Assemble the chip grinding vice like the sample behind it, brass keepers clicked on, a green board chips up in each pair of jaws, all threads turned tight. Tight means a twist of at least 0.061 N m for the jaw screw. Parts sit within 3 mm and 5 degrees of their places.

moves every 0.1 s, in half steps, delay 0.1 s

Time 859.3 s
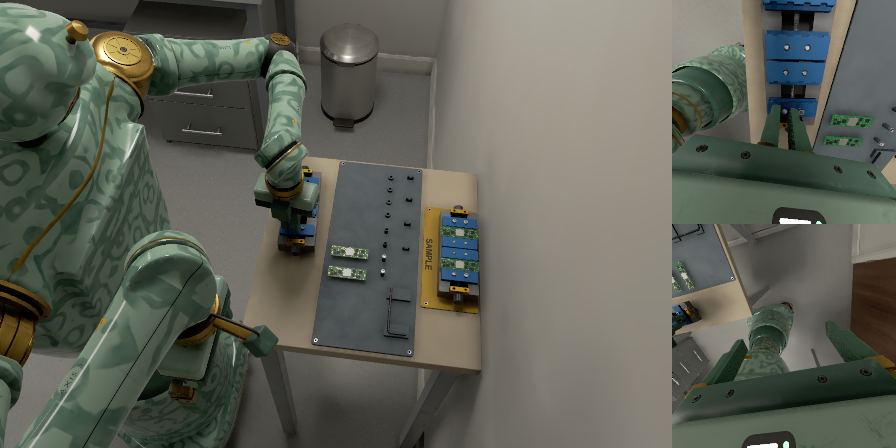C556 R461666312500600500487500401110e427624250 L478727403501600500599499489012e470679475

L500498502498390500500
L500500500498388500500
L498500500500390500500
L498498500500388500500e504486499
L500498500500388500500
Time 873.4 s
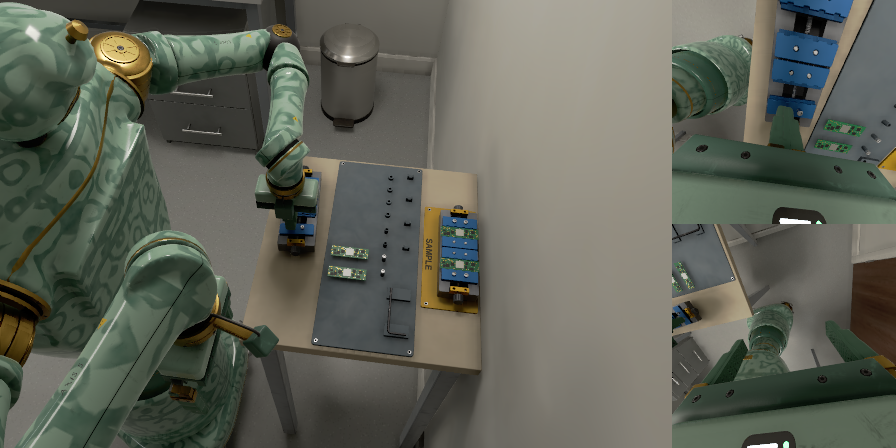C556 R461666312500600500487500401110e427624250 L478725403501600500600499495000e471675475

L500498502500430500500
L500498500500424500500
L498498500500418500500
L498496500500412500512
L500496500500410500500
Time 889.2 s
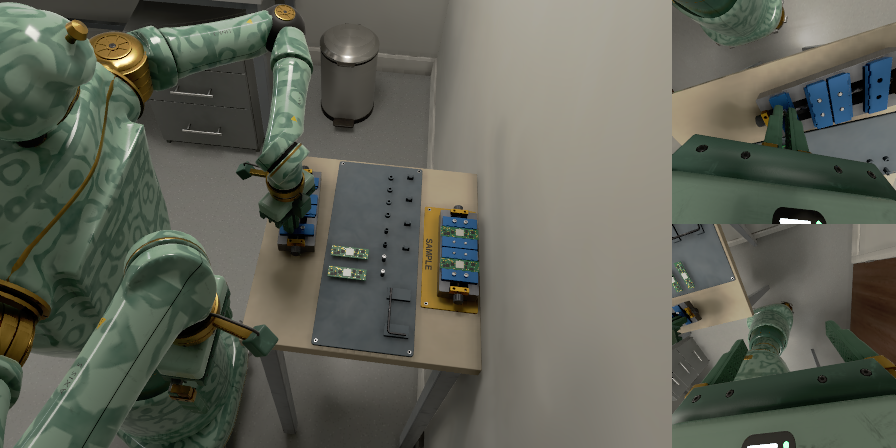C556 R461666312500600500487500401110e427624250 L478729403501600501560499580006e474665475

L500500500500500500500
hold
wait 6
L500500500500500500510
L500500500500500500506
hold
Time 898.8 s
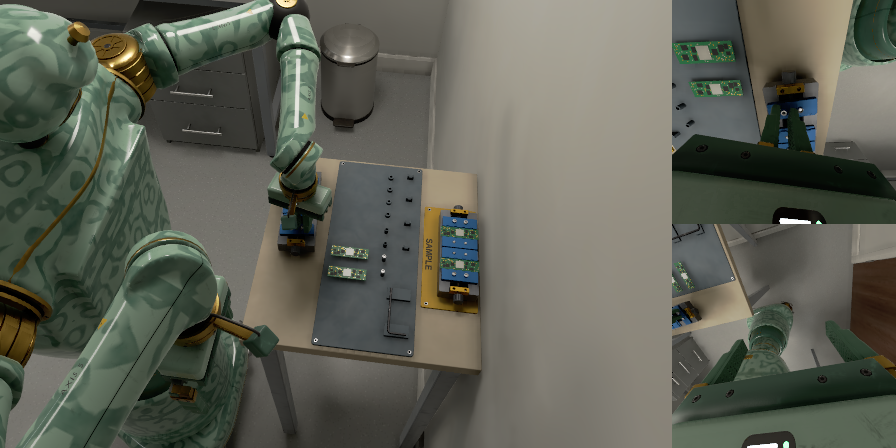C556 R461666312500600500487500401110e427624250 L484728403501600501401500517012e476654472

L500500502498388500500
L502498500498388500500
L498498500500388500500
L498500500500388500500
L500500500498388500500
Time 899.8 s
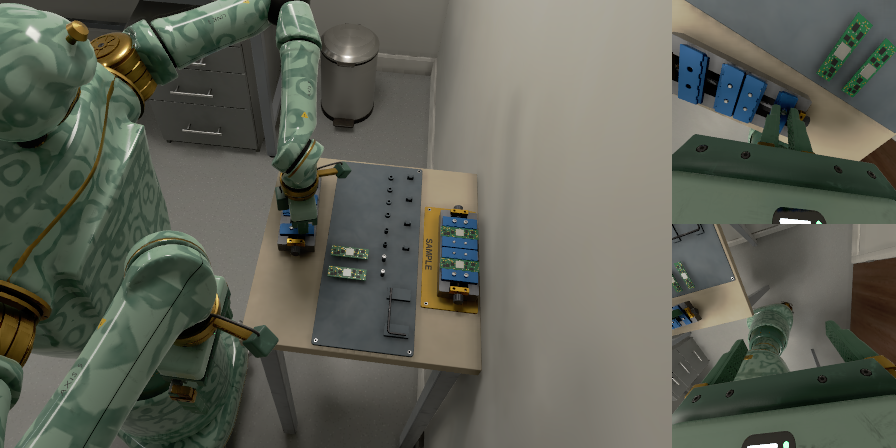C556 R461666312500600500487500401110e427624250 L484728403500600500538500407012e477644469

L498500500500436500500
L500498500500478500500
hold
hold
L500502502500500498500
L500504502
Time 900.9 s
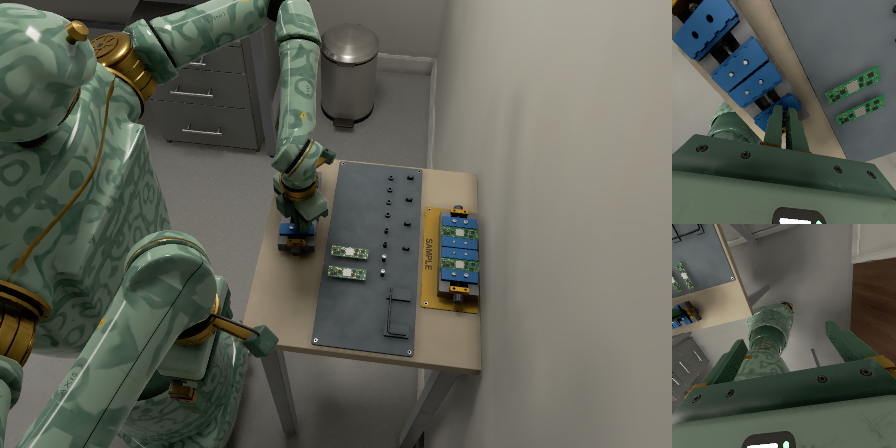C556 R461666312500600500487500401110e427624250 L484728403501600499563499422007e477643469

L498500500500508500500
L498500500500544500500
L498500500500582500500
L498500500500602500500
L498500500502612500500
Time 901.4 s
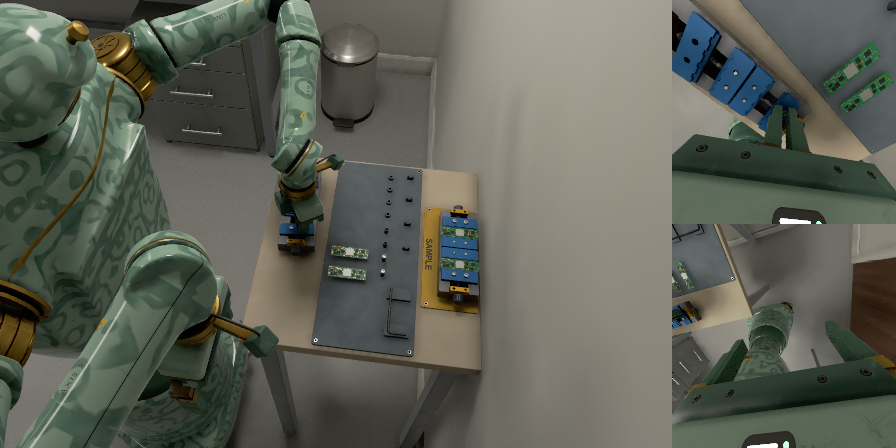C556 R461666312500600500487500401110e427624250 L484728403500600499526499403007e476645470

L498500500502616500500
L498500500500616500500
L498500500500616500500
L498500500500616500500
L498500500500616500500
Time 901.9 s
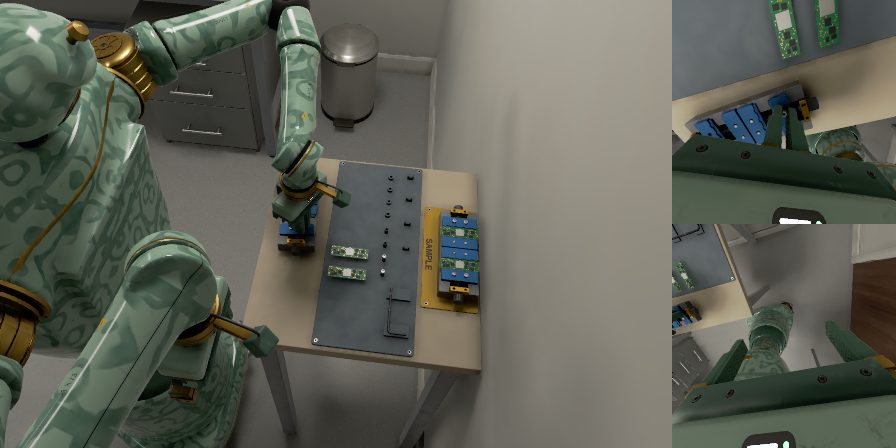C556 R461666312500600500487500401110e427624250 L484728403500600500425500433007e476651471

L498500500500616500500
L500500500500616500500
L500500500500616500500
L500500502500616498500
L500500502500616498500
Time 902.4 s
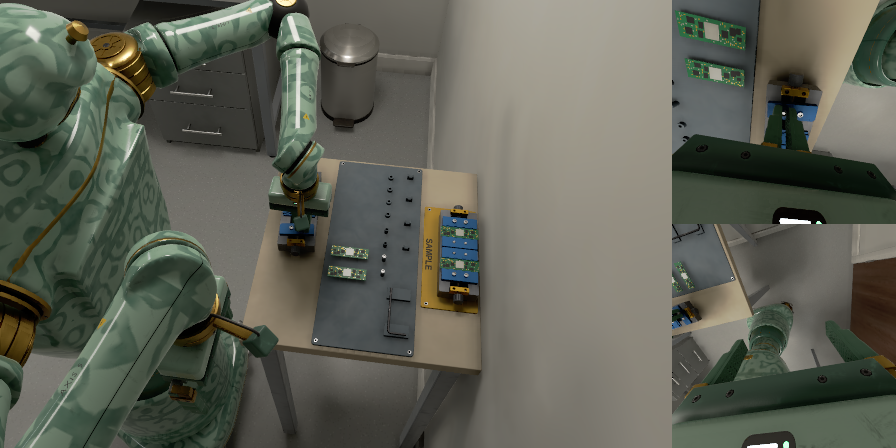C556 R461666312500600500487500401110e427624250 L484728403499600500407499537007e475656473

L500500500502616500500
L500498500502616500500
L500498500500616500500
L500500500500616500500
L500500500500616500500
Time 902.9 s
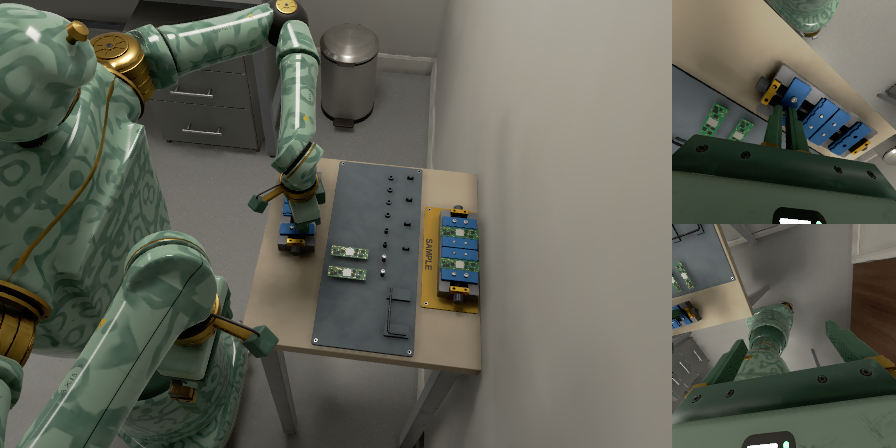C556 R461666312500600500487500401110e427624250 L484728403500600501491499600007e475661473

L500498498500616500500
L500498498500616500500
L500498500500616500500
L500498500500616500500
L500498500500614500500
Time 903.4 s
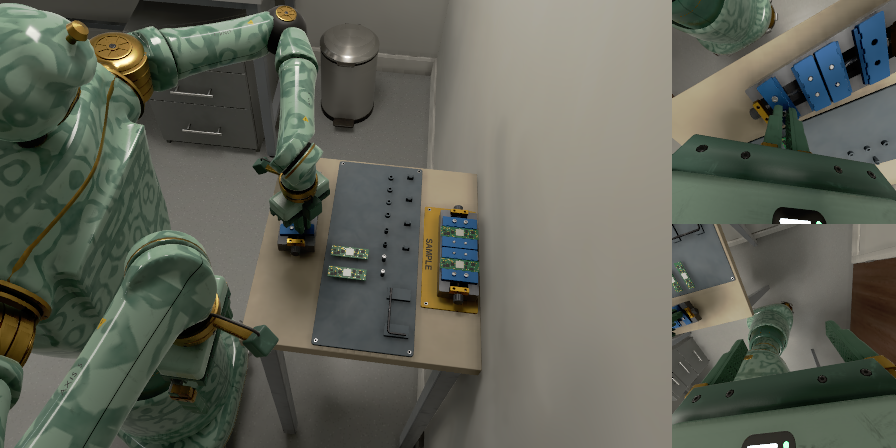C556 R461666312500600500487500401110e427624250 L484728403501600501585499552007e474666474

L500500500500610500500
L500500498500598500500
L500498500500578500500
L500498500500554500510
L498498500500528500505
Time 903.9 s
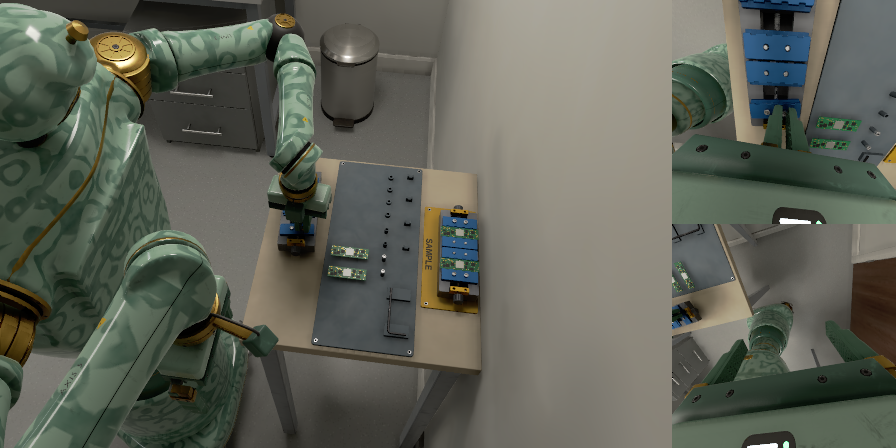C556 R461666312500600500487500401110e427624250 L484728403501600500594499467007e473670475

hold
hold
L500500500500496500500
L500498500500472500500
L500494500500442500500
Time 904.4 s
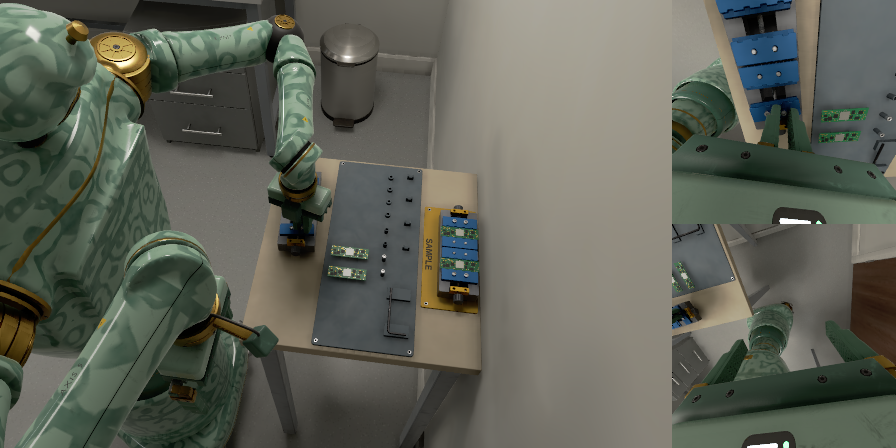C556 R461666312500600500487500401110e427624250 L484728403501600500593499463012e473670474

L498496500498414500500
L498498500498396500500
L500498500500390500500
L498500500500390500500
L498500500500388500500
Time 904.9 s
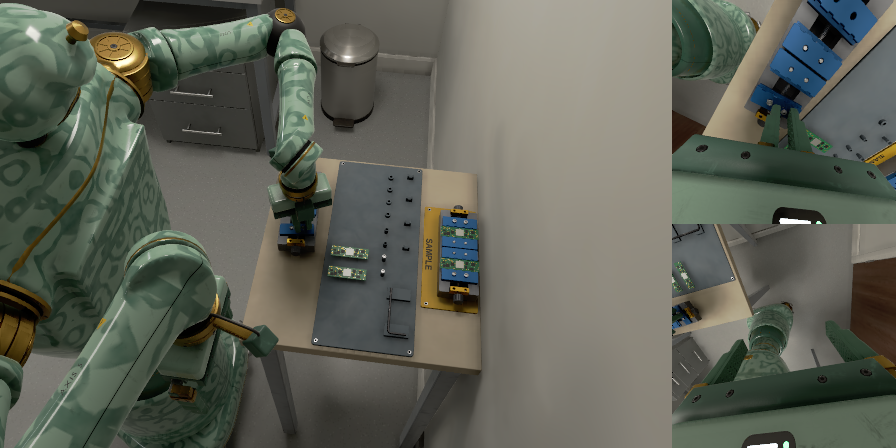C556 R461666312500600500487500401110e427624250 L484728403501600501587499549012e474665474

L500498500500388500500
L500500502500388500500
L498500502500388498500e504474499
L498498500500388498500
L500498500498388500500
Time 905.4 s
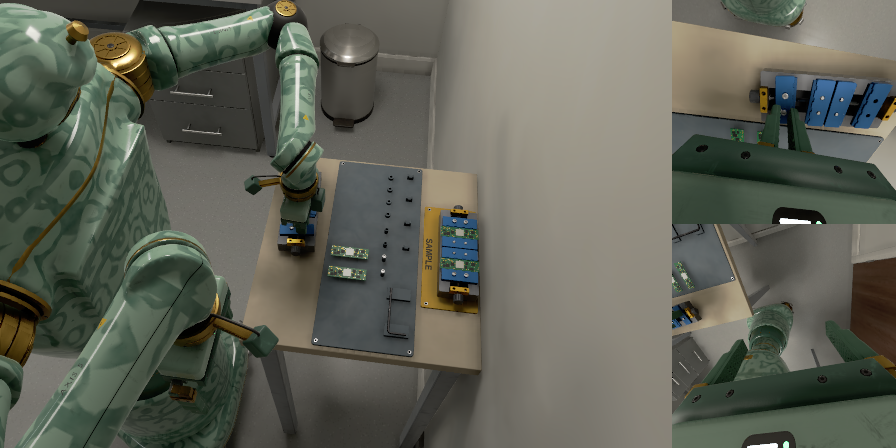C556 R461666312500600500487500401110e427624250 L484728403501600501499499600012e475659473

L500500500498388500500
L500500500500388500500
L498498500500388500500
L498498500500390500500
L498500500500388500500
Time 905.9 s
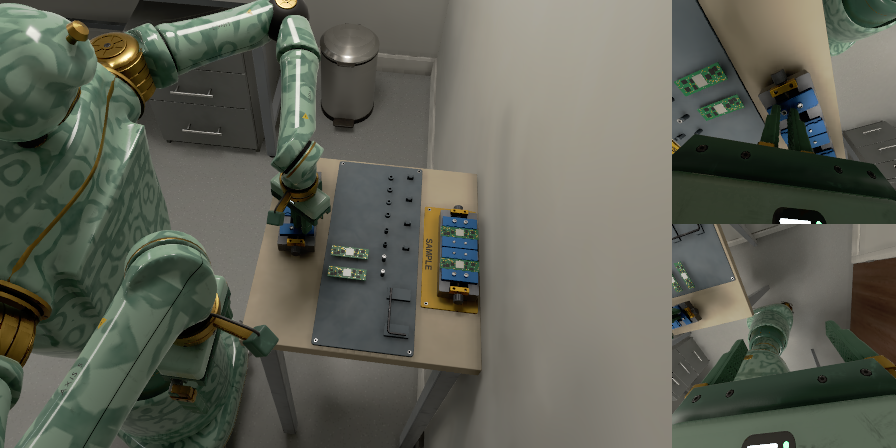C556 R461666312500600500487500401110e427624250 L484728403500600501412500547012e476654472

L500500500498388500500
L500498500498390500500
L498500502500390500500
L498500500500388500500
L500498500500388500500
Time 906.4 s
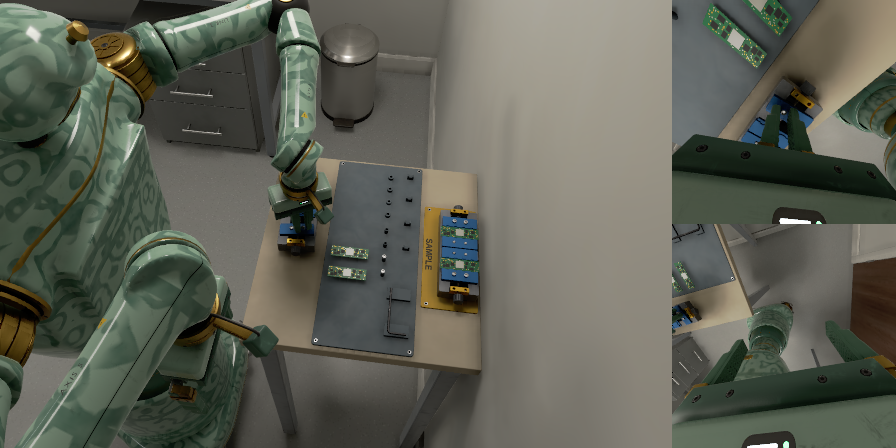C556 R461666312500600500487500401110e427624250 L484728403500600500416500446012e476650471

L500498500498388502500
L498500500498388500500e501474492
L500500502500388500500
L500498500500388500500
L500498500500390500500
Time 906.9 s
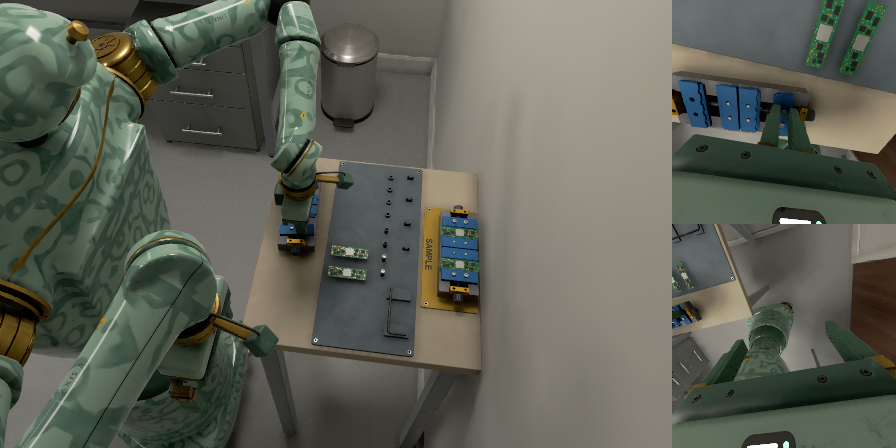C556 R461666312500600500487500401110e427624250 L484728403501600500508500400012e477643469

L498500502498398500500
L498498500498436500500
L498498500500478500500
hold
L500500500500500500500
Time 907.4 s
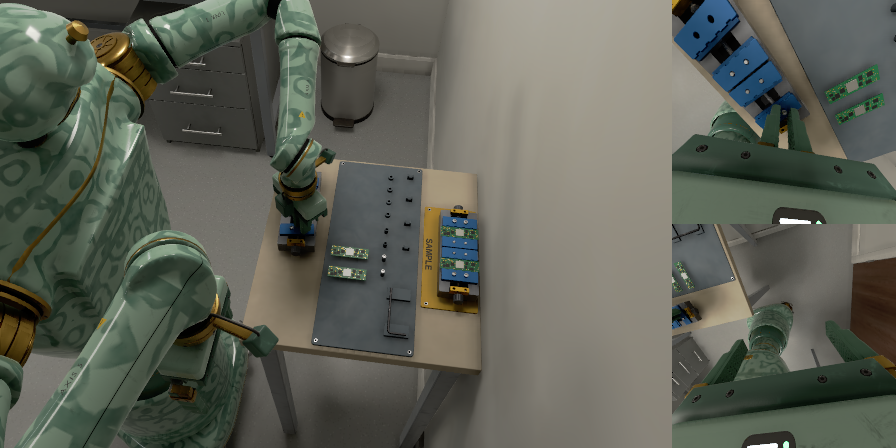C556 R461666312500600500487500401110e427624250 L484728403501600500563499422012e477641468

hold
L500500500
L500502500500500502500
hold
L500502500500500500488
hold
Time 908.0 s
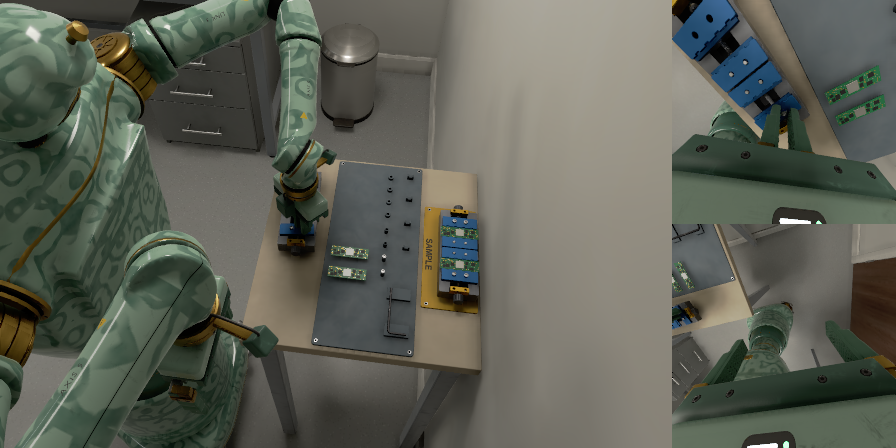C556 R461666312500600500487500401110e427624250 L484728403500600500563500422012e477641468

hold
hold
L498500500500506500500
L498500500500542500500
L498500500502582500500
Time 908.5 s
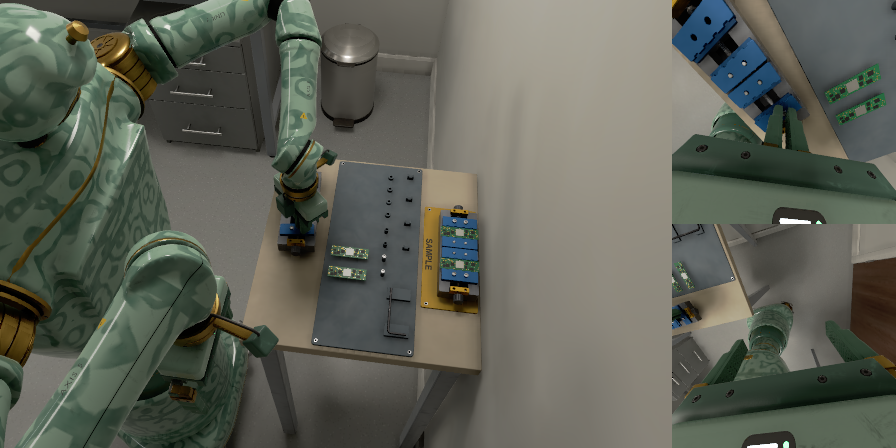C556 R461666312500600500487500401110e427624250 L484728403500600500552500415006e477642468

L498500500502604500500
L500500500500612500500
L500500500500614500500
L500500500500616500500
L500500500500616500500
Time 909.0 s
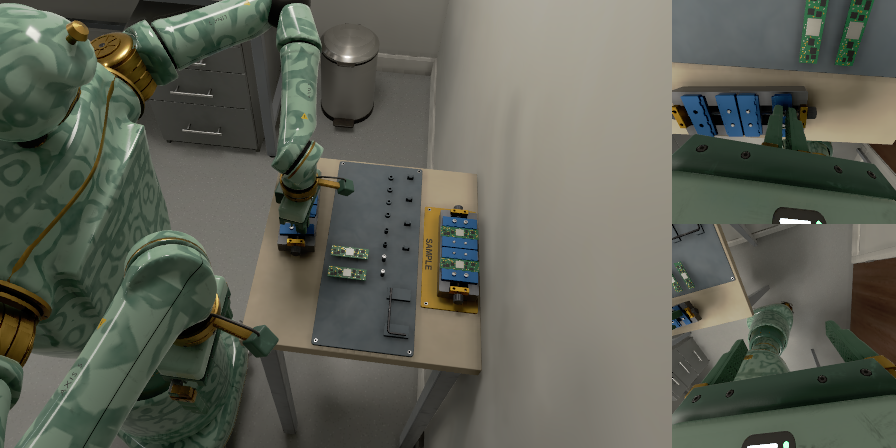C556 R461666312500600500487500401110e427624250 L484728403500600500452500412006e477647470

L500500500502616500500
L500500500502616498500
L500500500500616500500
L500500500500616500500
L500500500500616498500
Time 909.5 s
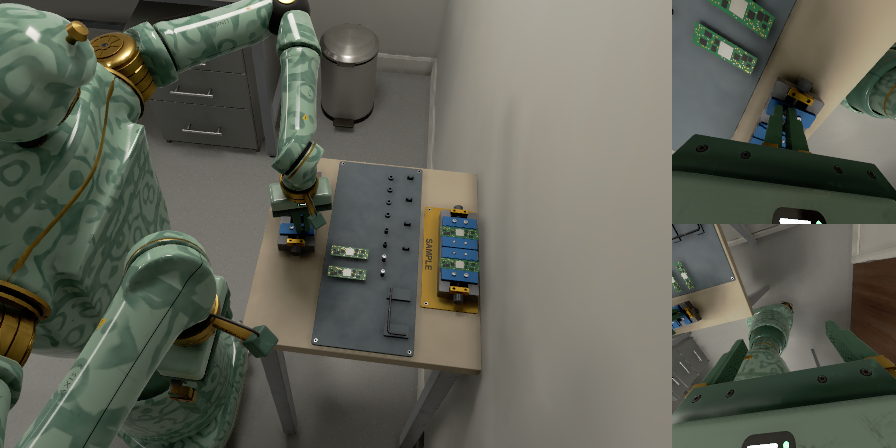C556 R461666312500600500487500401110e427624250 L484729403500600501400500504006e476653472

L500500500500616498500
L500500500500616500500
L500500500500614500500
L502500500500616500500
L500500500500616500500
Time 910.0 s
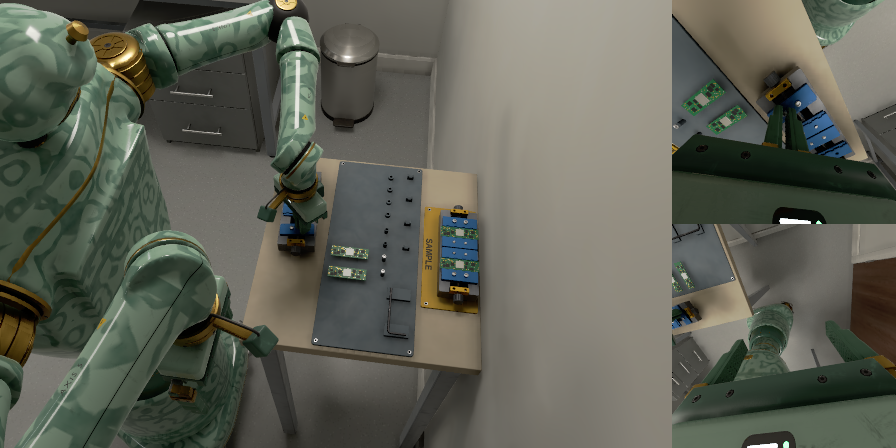C556 R461666312500600500487500401110e427624250 L484729403500600500459500591006e475658473

L500500500500616498500
L502500498500616498500
L502498498500616500500
L502498498500614500500
L500498498500616500500
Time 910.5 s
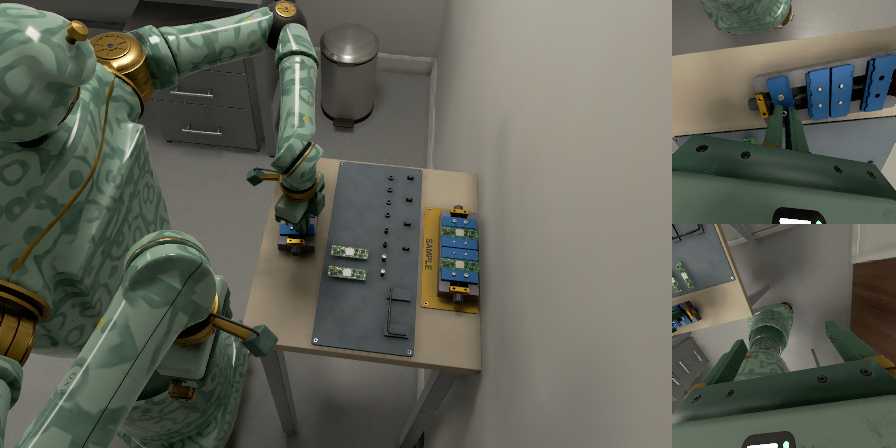C556 R461666312500600500487500401110e427624250 L484729403500600501563499578006e474663474

L500500498498616500500
L500500498498616500500
L500498498500610500500
L500498498500600500500
L500498498500578500500
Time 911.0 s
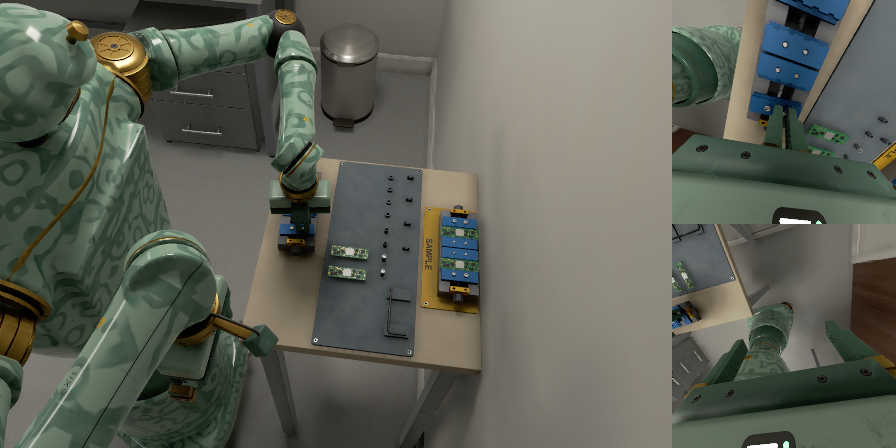C556 R461666312500600500487500401110e427624250 L484729403500600501599500484006e473668474

L500498498498552500510
L500498498498528500506
hold
hold
L498500500500494500500
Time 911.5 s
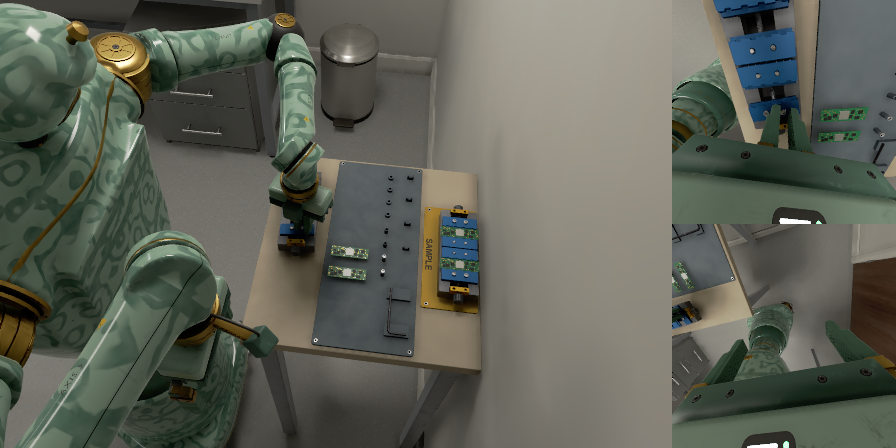C556 R461666312500600500487500401110e427624250 L484728402500600500591500460012e473669474

L498498500500470500500
L498494500500442500500
L500494502500416500500
L500496500500398500500
L500500500500390500500
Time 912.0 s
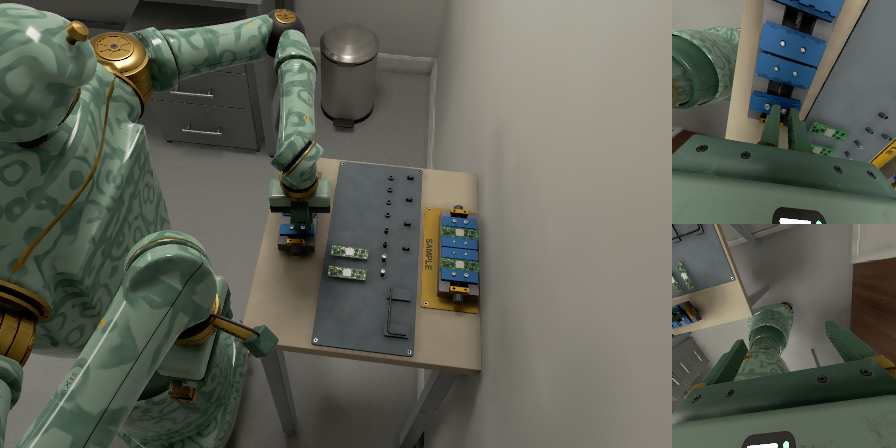C556 R461666312500600500487500401110e427624250 L484728402500600500598500520012e474666474

L500500500500388500500
L500498500498388498500
L498498500498388498500
L498498502500388500500
L498500500500390500500
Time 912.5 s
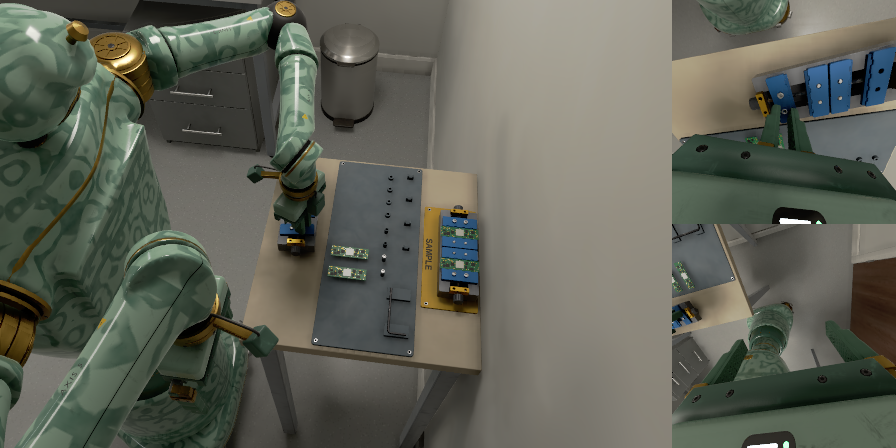C556 R461666312500600500487500401110e427624250 L484728403501600500530500595012e475661474

L500500500500388500500
L500498500500388500500
L500498500498388500500
L498500502498388500500
L498500502500388500500
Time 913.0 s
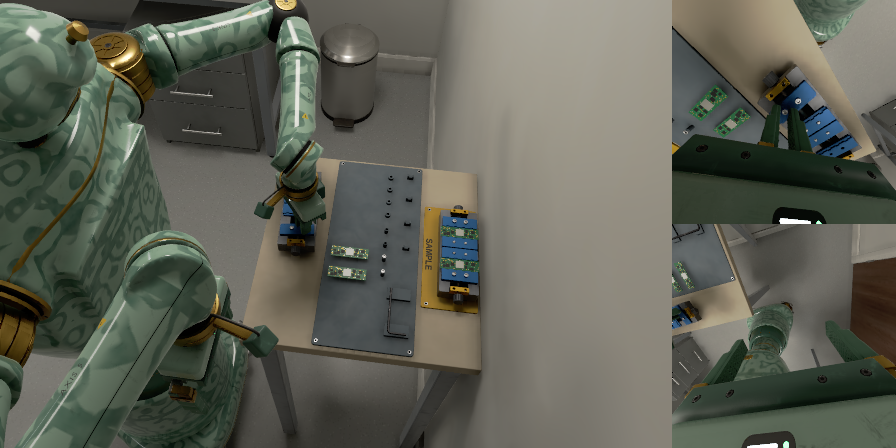C556 R461666312500600500487500401110e427624250 L484728403501600500431500572012e475657473

L500498500500388500500
L500500500500388500500
L500500500500390500500
L498498500500388500500
L498498500498388500500
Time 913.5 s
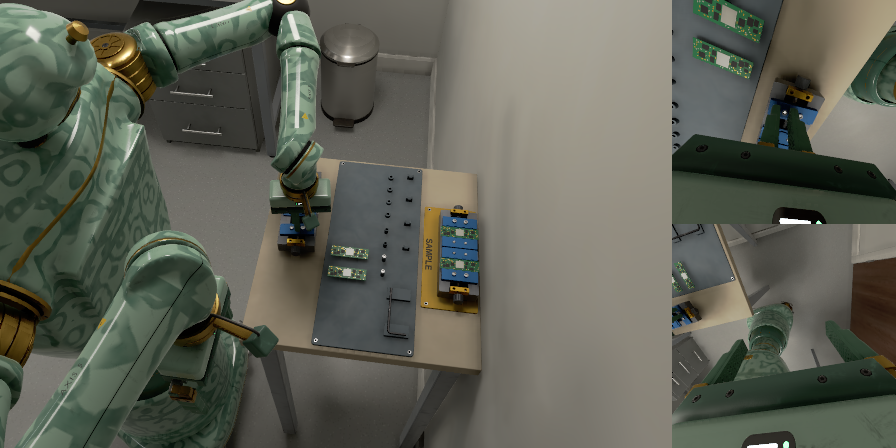C556 R461666312500600500487500401110e427624250 L484728403500600501403501474012e476652471

L500500500498388500500
L498500500500388502500
L498498500500390502500
L500500502500388500500
L500500502500388500500
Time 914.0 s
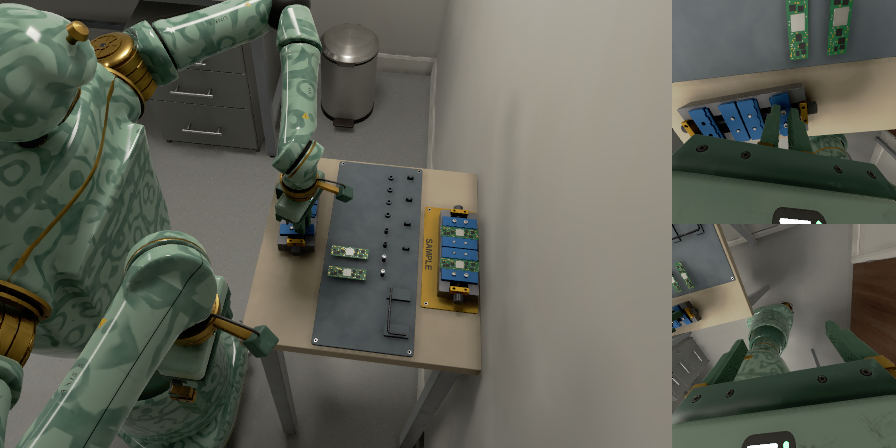C556 R461666312500600500487500401110e427624250 L484728403500600501476501403012e477647470

L498498500500390500500
L498498500500388500500
L500500500498394500500
L500500500498436500500
L498498500500478500500
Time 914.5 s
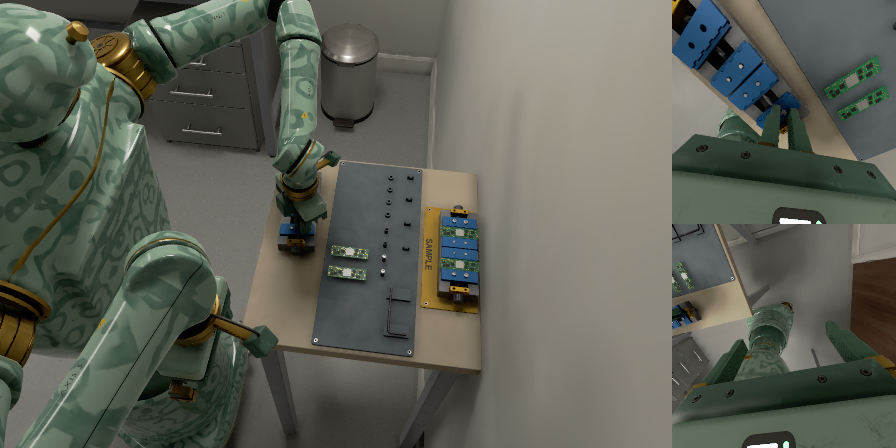C556 R461666312500600500487500401110e427624250 L484728403500600500562500422012e477642468

hold
hold
L500502500500502498500
L500504500
L498504502
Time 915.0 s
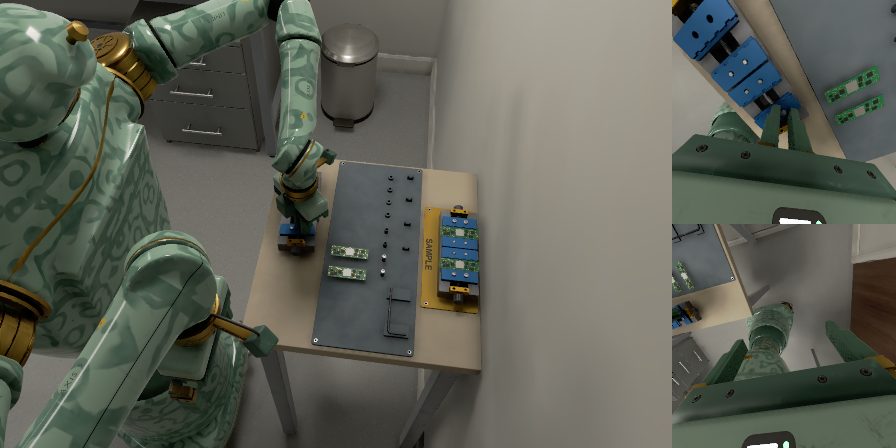C556 R461666312500600500487500401110e427624250 L484728403501600500563500422012e477642468

L498502502500500500488
hold
hold
hold
L500500500500508500500
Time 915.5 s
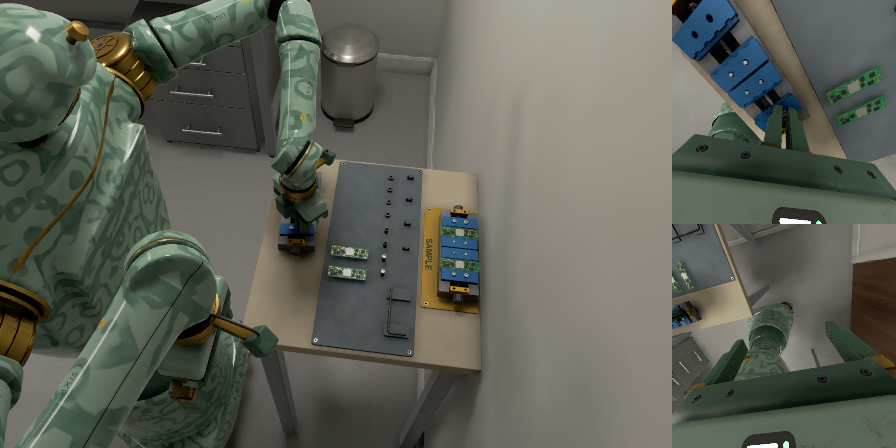C556 R461666312500600500487500401110e427624250 L484729403500600500563500422007e477642468

L500500500500544500500
L500500500500582500500
L500500500500602500500
L500500500500612500500
L500500500500614498500
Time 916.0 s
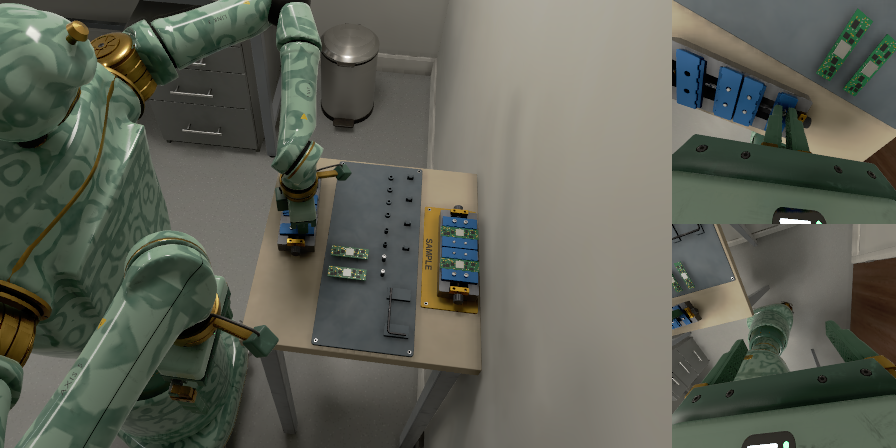C556 R461666312500600500487500401110e427624250 L484729403500600500493500400007e477646470

L500498498500616498500
L500498498500616500500
L500500500502616500500
L500500500500616500500
L500498500500616500500
